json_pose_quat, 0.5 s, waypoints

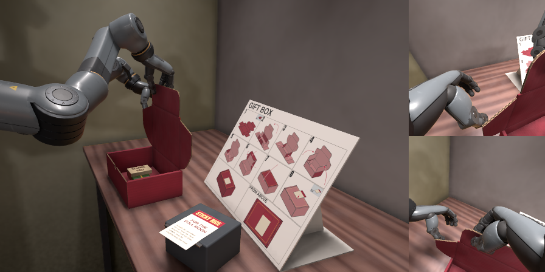R 671 61 286, 0 34 -94, 100 1 0, 0, tips 17 39 123, 24 52 124, 6 53 124, -13 53 121. L 709 165 184, 1 -51 -86, -100 -1 0, 52, tips 16 -13 123, 27 -81 125, 6 -81 125, -16 -82 121. Base. Camera 336 -851 429, 47 83 -29, 87 -49 2
{"right": {"position": [0.671, 0.061, 0.286], "rotation": [0.123, -0.694, -0.698, -0.123], "gripper": 0.000, "thumb": [0.017, 0.039, 0.123], "index": [0.024, 0.052, 0.124], "middle": [0.006, 0.053, 0.124], "ring": [-0.013, 0.053, 0.121]}, "left": {"position": [0.709, 0.165, 0.184], "rotation": [0.184, 0.684, -0.680, 0.187], "gripper": 0.052, "thumb": [0.016, -0.013, 0.123], "index": [0.027, -0.081, 0.125], "middle": [0.006, -0.081, 0.125], "ring": [-0.016, -0.082, 0.121]}, "base": [0.000, 0.000, 0.000]}

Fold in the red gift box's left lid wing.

{"right": {"position": [0.671, 0.060, 0.281], "rotation": [0.124, -0.696, -0.697, -0.121], "thumb": [0.023, 0.078, 0.100], "index": [0.022, 0.031, 0.113], "middle": [0.006, 0.041, 0.118], "ring": [-0.013, 0.047, 0.118]}, "left": {"position": [0.662, 0.142, 0.183], "rotation": [0.254, 0.661, -0.659, 0.255], "gripper": 0.053, "thumb": [0.017, -0.011, 0.124], "ring": [-0.016, -0.081, 0.121]}}
